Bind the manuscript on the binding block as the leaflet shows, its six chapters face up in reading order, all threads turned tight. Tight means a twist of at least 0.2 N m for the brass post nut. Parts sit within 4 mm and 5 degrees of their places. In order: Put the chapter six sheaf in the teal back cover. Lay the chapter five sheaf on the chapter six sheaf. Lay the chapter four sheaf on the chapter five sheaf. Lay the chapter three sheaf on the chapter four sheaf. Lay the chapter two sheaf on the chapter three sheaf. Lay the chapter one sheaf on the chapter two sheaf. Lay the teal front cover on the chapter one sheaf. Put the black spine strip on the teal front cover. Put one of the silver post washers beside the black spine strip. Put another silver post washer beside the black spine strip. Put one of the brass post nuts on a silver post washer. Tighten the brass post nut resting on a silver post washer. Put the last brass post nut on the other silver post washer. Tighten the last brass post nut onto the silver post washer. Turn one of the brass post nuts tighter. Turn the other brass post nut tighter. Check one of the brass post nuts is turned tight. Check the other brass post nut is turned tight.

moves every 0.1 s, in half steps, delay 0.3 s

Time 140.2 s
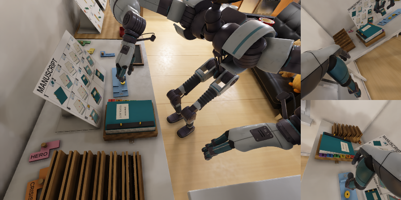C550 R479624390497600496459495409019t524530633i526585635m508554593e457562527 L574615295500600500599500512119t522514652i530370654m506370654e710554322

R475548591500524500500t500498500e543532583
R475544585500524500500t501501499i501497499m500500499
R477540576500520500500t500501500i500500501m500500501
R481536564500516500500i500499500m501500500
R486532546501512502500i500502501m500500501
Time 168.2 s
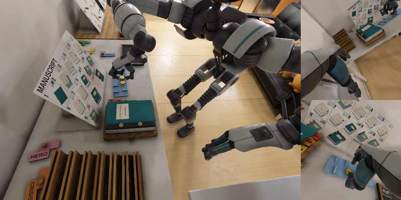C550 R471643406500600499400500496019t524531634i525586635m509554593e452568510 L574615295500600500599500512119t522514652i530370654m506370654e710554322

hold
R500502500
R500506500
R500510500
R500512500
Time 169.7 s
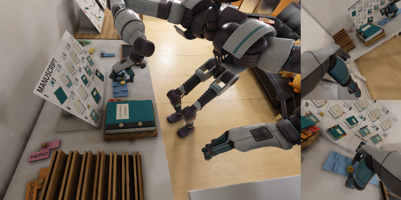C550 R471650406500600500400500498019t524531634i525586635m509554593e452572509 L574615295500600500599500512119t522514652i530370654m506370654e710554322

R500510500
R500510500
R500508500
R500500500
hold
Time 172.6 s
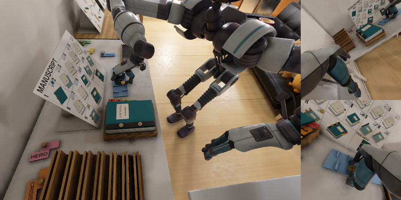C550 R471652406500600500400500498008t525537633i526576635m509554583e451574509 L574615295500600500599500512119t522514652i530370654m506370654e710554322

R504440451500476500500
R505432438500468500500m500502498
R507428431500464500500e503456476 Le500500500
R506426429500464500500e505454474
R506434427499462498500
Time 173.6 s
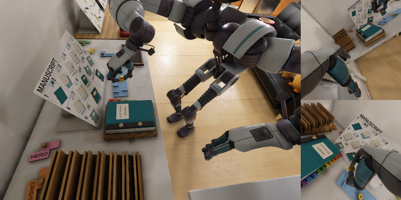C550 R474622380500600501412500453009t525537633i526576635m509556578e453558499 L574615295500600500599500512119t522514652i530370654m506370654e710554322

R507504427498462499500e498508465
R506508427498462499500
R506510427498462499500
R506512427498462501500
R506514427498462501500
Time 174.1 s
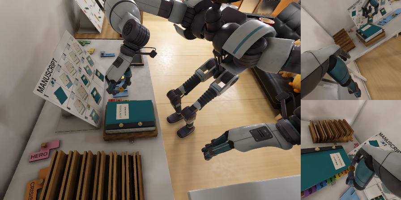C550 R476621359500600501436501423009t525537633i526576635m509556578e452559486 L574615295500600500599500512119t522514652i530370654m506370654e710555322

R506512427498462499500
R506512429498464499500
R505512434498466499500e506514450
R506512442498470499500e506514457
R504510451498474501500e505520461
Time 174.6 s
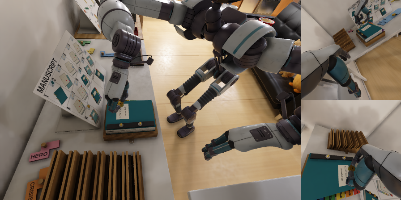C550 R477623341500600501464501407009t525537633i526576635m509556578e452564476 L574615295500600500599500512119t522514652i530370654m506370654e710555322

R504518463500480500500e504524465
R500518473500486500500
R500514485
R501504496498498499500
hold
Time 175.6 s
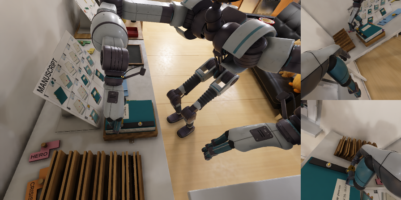C550 R479628324500600500493500400009t525537633i526576635m509556578e454570462 L574615295500600500599500512119t522514652i530370654m506370654e710554322

R502510501
R500510500
R500512500
R500512500
R500510500t500506498i501493496
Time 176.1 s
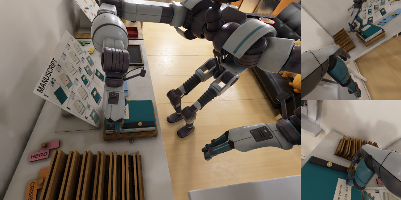C550 R480629324501600500493500400009t525537633i526576635m509556578e454571462 L574615295500600500599500512119t522514652i530370654m506370654e710554322

R500510500
R500510500
hold
R500500500
hold
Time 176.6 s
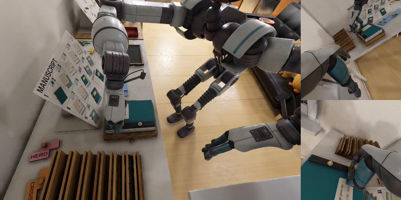C550 R480633324501600500493500400009t524537633i527576634m509556578e454573462 L574615295500600500599500512119t522514652i530370654m506370654e710554322

R500500500
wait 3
R501500502501506502500t500508498i501492497
R501500502501514502500t501510497i502490496
R500500500501524502500
R499500502500532500500
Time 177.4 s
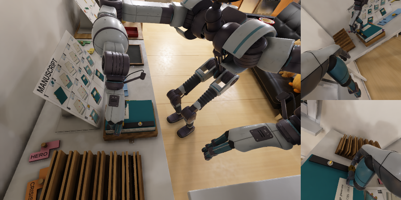C550 R480632324500600500492500400009t524537633i527576634m509556578e454572462 L574615295500600500599500512119t522514652i530370654m506370654e710554322

R499500502500542500500
R501500502500554500500
R501500502499572502500e511498461
R501500502499588502500
R501500502501596502500
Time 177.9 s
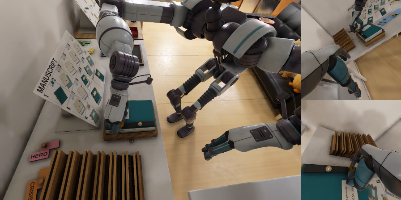C550 R479632325501600500463501407009t524537633i527575635m509556578e454569460 L574615295500600500599500512119t522514652i530370654m506370654e710554322

R502500501501600502500
R502500501501600504500
R502500501503600503500e548494402
R502500499504600501500e561452403
R502500499502600501500e566446405
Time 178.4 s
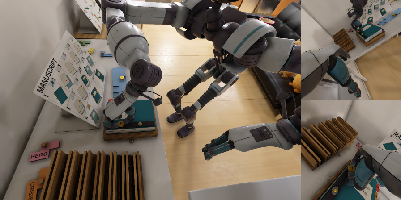C550 R480633325501600499406500466009t524537633i527575635m509556578e460568445 L574615295500600500599500512119t522514652i530370654m506370654e710554322

R502498499502602501500
R502500501502600501500t503511496e552512424
R502500499504600499500e559486430
R502500499502600499500e560468436
R502500499502600499500e556472444
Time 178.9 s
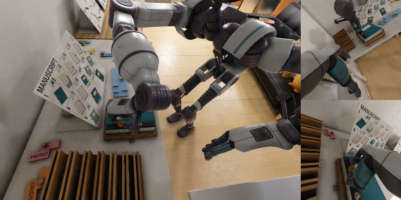C550 R480633326500600499422501563009t523536633i527575635m509556578e476564418 L574615295500600500599500512119t522514652i530370654m506370654e710554322

R500500500502600499500e547484455
R500500500499600498500e532502468 Le501496502
R500500500499600498500
R498500501499600498500e485546505
R498502501499600498500e462570526
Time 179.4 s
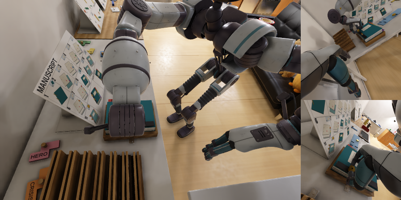C550 R481633325498600500504500600009t524536633i527574634m509556578e489559405 L574615295500600500599500512119t522514652i530370654m506370654e710554322

R496502501497602497500e444570544
R494502502497602497500
R496502501497600497500
R496502501495600497500
R495502504495602497500
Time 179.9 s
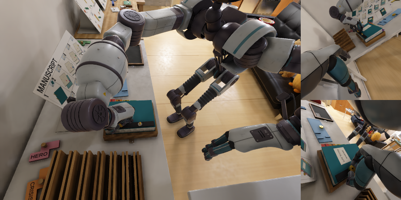C550 R481633324498600501577501564009t523536633i527574634m509556578e483571409 L574615295500600500599500512119t522514652i530370654m506370654e710554322

R495502504495602497500
R495502504493600498500e437478619
R495502504493600498500
R495500504493590498500
R497500503493574498500
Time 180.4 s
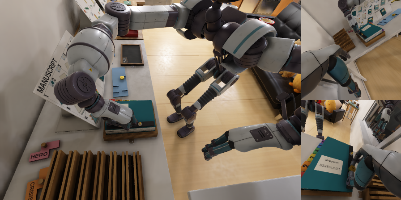C550 R481633323498600503597503476009t523536633i527575634m509556578e466571431 L574615295500600500599500512119t522514652i530370654m506370654e710554322

R497500505493556498500e491442555 Le500500500
R499500504493542498500
R499500504496524499500
hold
R499502502498502501500
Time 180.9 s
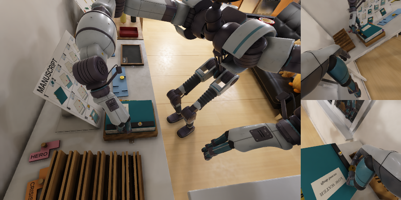C550 R480633324499600502559502419008t523537633i527576635m509556578e459558451 L574615295500600500599500512119t522514652i530370654m506370654e710554322

Rt504510496
hold
R500500500500500500500
hold
hold
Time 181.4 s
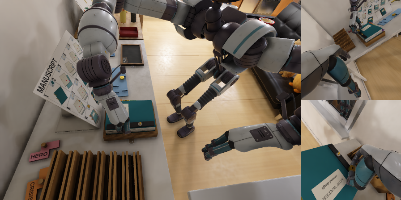C550 R480633324500600501553501415008t524537633i527576635m509556578e459554453 L574615295500600500599500512119t522514652i530370654m506370654e710554322

hold
R501500504496498499500t503509496i501491496
R501502504494494500500t501504499i500496499
R501502504495488497500t500499500i500499500
R503502503497478497500i501500500
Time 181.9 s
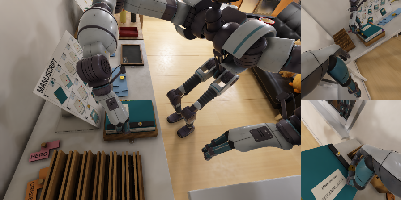C550 R480633324500600501553501415008t524537633i527576635m509556578e459554453 L574615295500600500599500512119t522514652i530370654m506370654e710554322

R503502503498460499500t500499500i500500499
R501502502500440500500t500499500i500500499
R500502500502420499500t500498500i500501499
R502502499502404499500t500495500i500505499m500499502
R502502499502394499500t500497500i499506500m500499507
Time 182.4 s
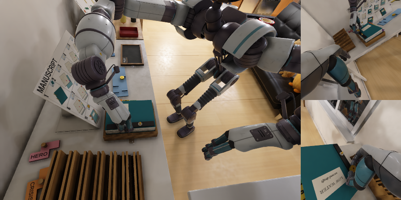C550 R481633324502600498571497430011t524536633i526579635m509556578e458561453 L574615295500600500599500512119t522514652i530370654m506370654e710554322

R504500499504392499500
R504498499504394501500m500500507
R504496499504396501500i500500501m500500507
R504498501505406503500i500499500m500500506
R504498501505418503500m500499505e566470428
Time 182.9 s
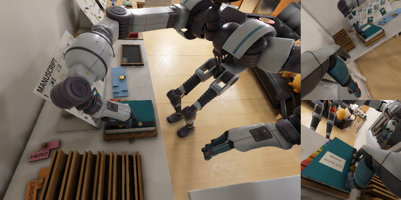C550 R481633325504600499597496524018t524532633i525585635m509555585e472574422 L574615295500600500599500512119t522514652i530370654m506370654e710554322

R502498499503422503500e566430443
R499496498501416504500e569412446
R500496500501408504500e556426463
R499496502503400503500
R497500503503396503500e497474511
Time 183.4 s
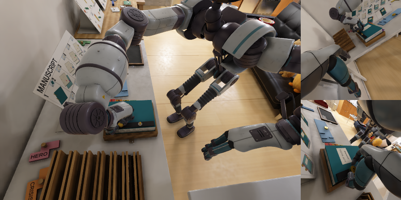C550 R481633325503600502557496582017t524532633i525584635m509554593e486568406 L574615295500600500599500512119t522514652i530370654m506370654e710554322

R496498501501394504500e467496531
R498500501501392502500e449510545
R498500499501392502500e442524557
R498498499498394501500e438518564 Le500494500
R499500498498394501500e436514573
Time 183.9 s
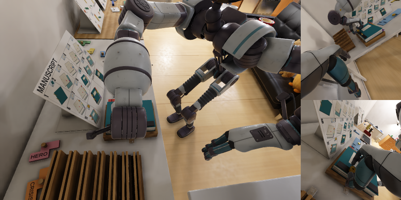C550 R480633326499600504467496594017t524532633i525584635m509554593e489557405 L574615295500600500599500512119t522514652i530370654m506370654e710554322

R499498498498392501500e444478577
R498498499498392501500
R499496498498394501500e443480596
R500500500498394499500
R498500499497392497500
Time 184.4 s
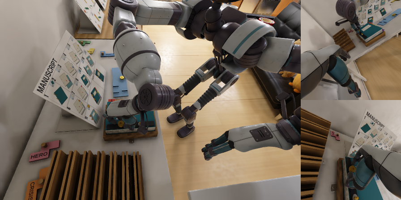C550 R480633325496600502403496523017t524532633i525584635m509554593e474559422 L574615295500600500599500512119t522514652i530370654m506370654e710553322

R498502499499394498500
R500500500499398498500
R502500499497410497500
R500498500496426495500
R498498499497454497500
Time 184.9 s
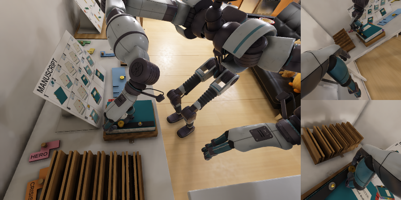C550 R480633325496600500433497426017t524532633i525584635m509554593e459558451 L574615295500600500599500512119t522514652i530370654m506370654e710553322

R498498499495482497500
hold
R502500499
hold
hold
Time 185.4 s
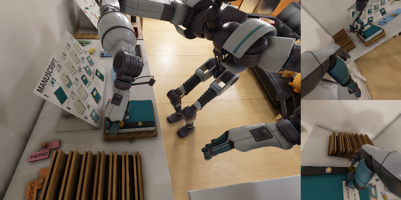C550 R480633324498600497463496407017t524532633i525584635m509554593e456561460 L574615295500600500599500512119t522514652i530370654m506370654e710553322

Rt500503500i500497500
Rt500505500i501495500
hold
R500500500502502499500t500498500i501495500
R500500500502504499500i500495500
R500500500500506500500t500503498i500497498m500500499
R500500500500508500500t501510496i501493496m500500496
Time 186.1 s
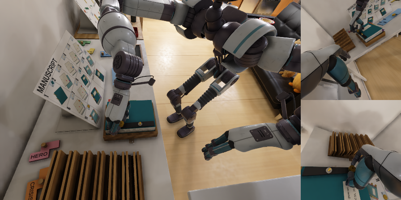C550 R480633324498600496463496407012t524535634i526580635m509554593e456561460 L574615295500600500599500512119t522514652i530370654m506370654e710553322

R500500500500514500500t501515494i502488493
R500498500500524500500t501509497i501492496m500500496
R500498500500532500500t501507498i501493498m500500496
R500498500500542500500m500500496
R500498500501556502500t501509497i501491497m500500496e517480453
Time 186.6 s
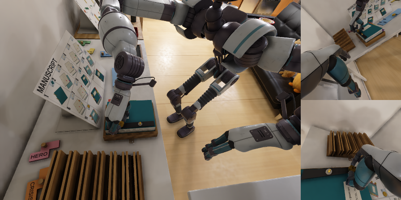C550 R480633324499600497456497410008t524536632i527576634m509554589e456561459 L574615295500600500599500512119t522514652i530370654m506370654e710553322

R502500499501574502500t501512496i502489495m500500496
R502498499501590502500t501513495i502488494m500500496
R500498500501598502500t502515494i503487493m500500496
R500500500501600502500t502516493i503486493m500501497e549498398
R502500499502600501500t502518493i503484493
